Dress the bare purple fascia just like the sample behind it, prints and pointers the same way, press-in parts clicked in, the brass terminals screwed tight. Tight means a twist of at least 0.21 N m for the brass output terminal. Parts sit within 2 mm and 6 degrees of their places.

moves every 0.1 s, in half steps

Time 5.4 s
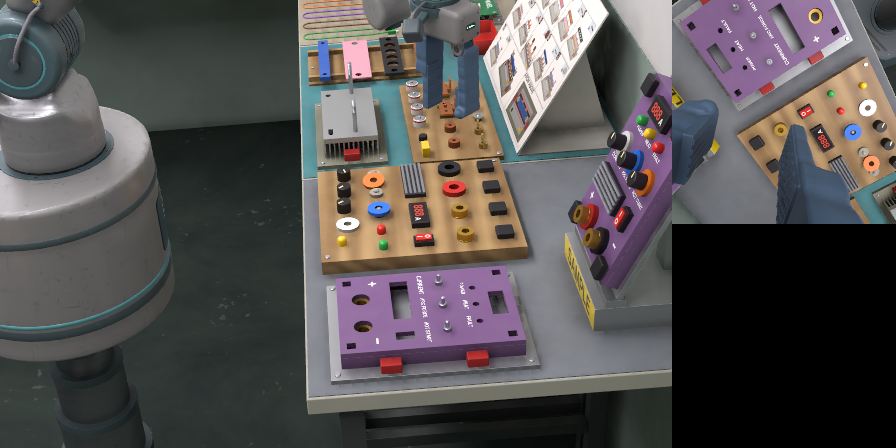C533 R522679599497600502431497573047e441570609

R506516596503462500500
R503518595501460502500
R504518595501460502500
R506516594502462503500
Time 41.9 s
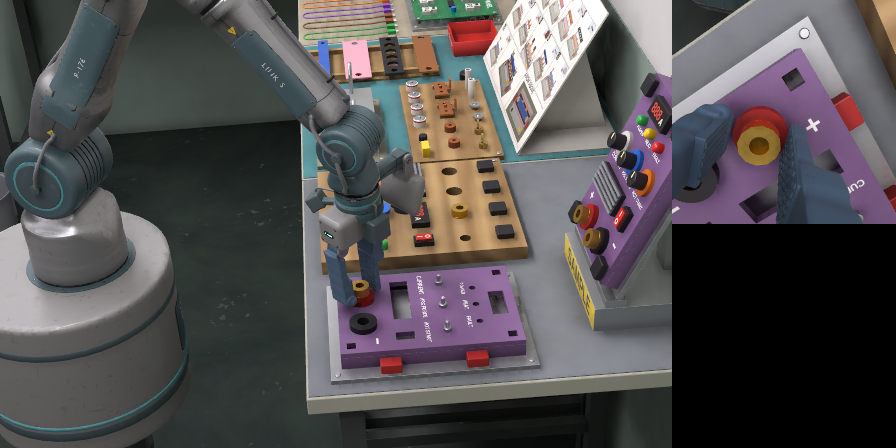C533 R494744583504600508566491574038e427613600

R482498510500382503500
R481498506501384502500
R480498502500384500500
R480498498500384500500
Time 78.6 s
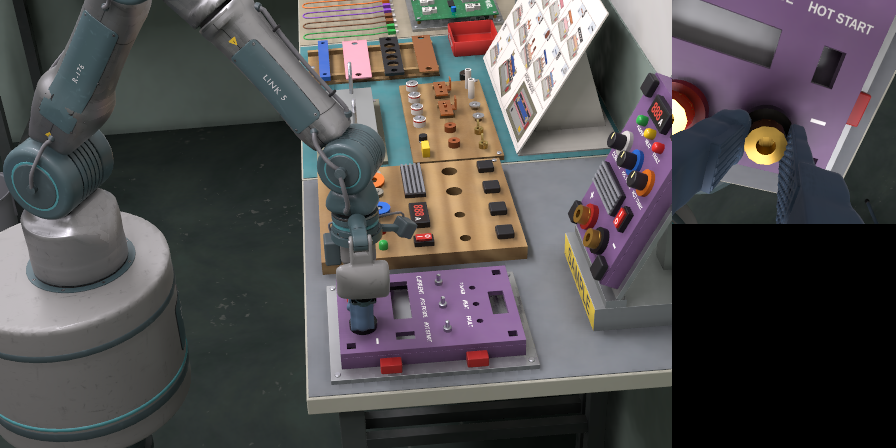C533 R491744561499600492499492400025e428615595

R494496504498544500500
hold
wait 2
R500496502498498500512
hold
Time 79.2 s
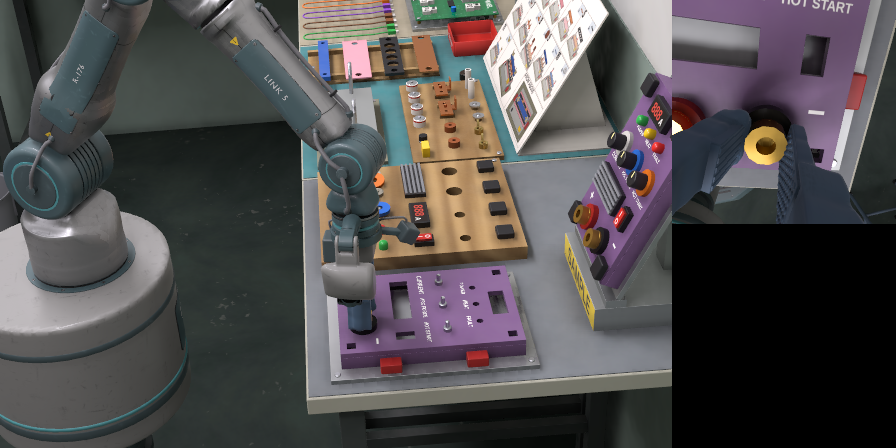C533 R490744561498600492486492401025e429615594

hold
hold
hold
hold
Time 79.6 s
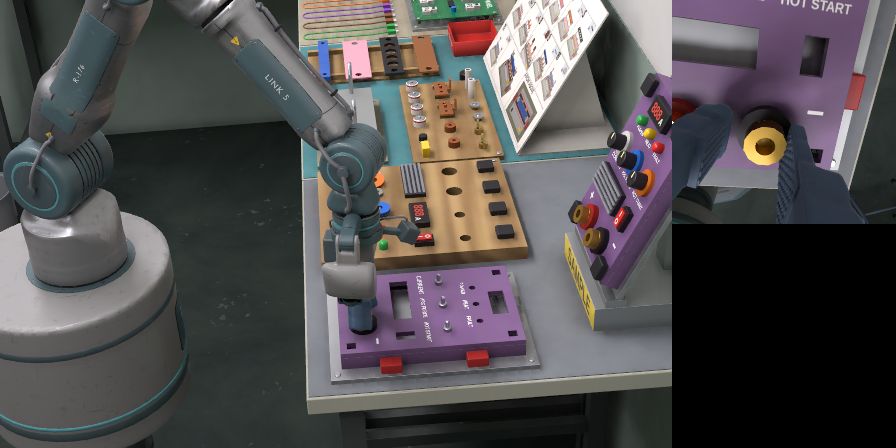C533 R491744561498600491486491401037e429615595

R498498502
R498498498
R499498496500484500500
R504496497500458500500
R508496499500428500500
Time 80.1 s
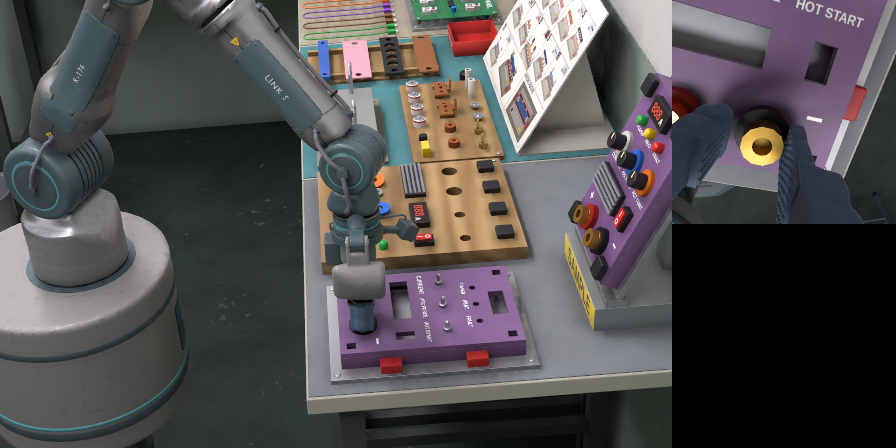C533 R491744560499600491506491401037e429615594

R512496504500402500500
R513498506502388500500
R513498511502384501500
R510498511500384500500
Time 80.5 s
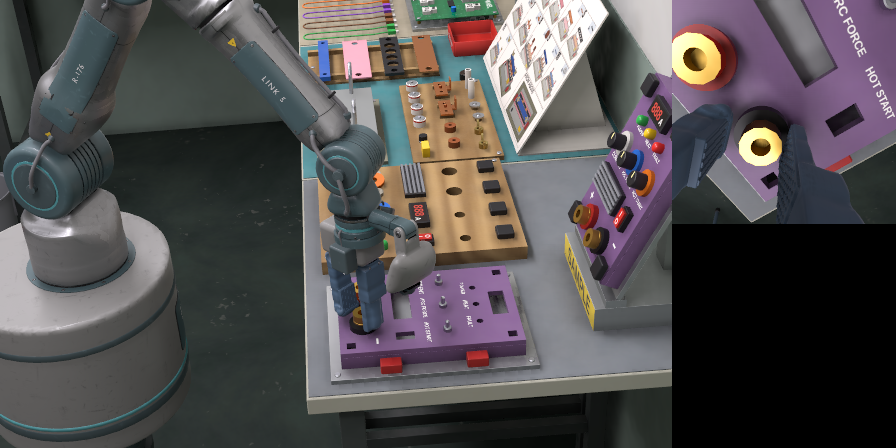C533 R494744561505600494575492435037e428615594

R508496515500382500500
R504496517502382499500
R501496519502384499500
R497498519500384500500
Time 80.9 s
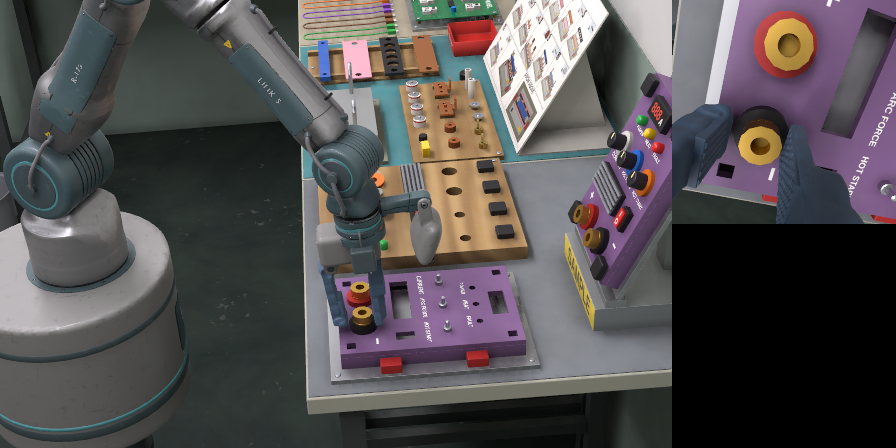C533 R496744565508600500599492513037e428614594

R494498518500384500500
R490498516502384500500
R487496514502384501500
R486498512500382500500
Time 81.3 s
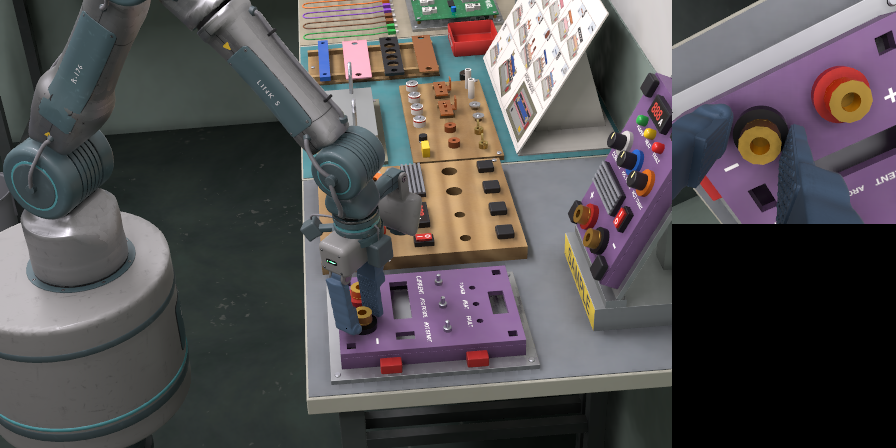C533 R494744567506600506565492576037e428615594

R482498510500382500500
R482498505501384502500
R482496501501384502500
R482498497500384500500
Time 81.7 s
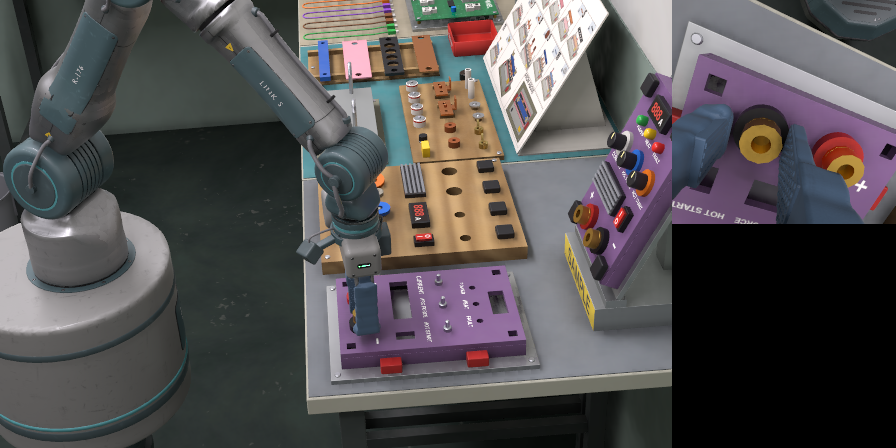C533 R491744568499600508476492597037e428615593

R480498495500384500500
R481498493499384502500
R485496491499384502500
R488498489499394501500
